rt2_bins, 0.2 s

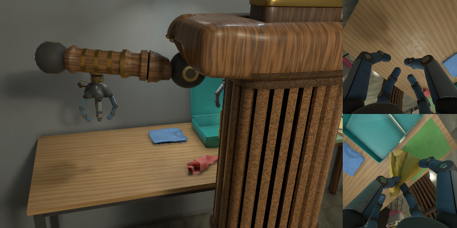R 521 -181 299, 0 0 -100, -100 6 0, 2, tips 0 -11 179, 80 0 179, -1 10 178, -80 0 179. L 584 499 261, 0 1 -100, 100 0 0, 20, tips 0 30 179, 47 0 179, 0 -9 179, -47 0 179. Base. Camera -936 614 872, 89 -28 -37, -29 -96 3

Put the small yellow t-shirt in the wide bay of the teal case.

0 128 128 128 128 128 128 255 128 128 128 128 128 128 128 128 128 128 128 128 128 128 128 127 129 128 229 128 128 128 128 128 128 128 128 128 128 128 128 130 115 128
